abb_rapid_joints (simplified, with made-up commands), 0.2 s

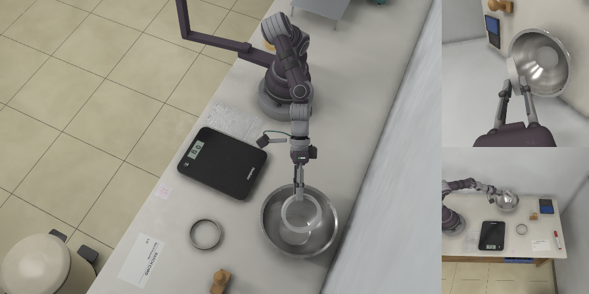R joints 13 34 54 108 24 -2 73, 354 168 175, 66 33 -68, -58 -35 -73, 15. Camera 759 216 1066, -42 -26 -87, -46 89 -4
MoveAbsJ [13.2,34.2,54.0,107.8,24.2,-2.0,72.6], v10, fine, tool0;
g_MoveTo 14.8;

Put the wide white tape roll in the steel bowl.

MoveAbsJ [10.5,39.8,51.2,108.1,24.8,-7.3,71.4], v150, fine, tool0;
g_MoveTo 0.4;
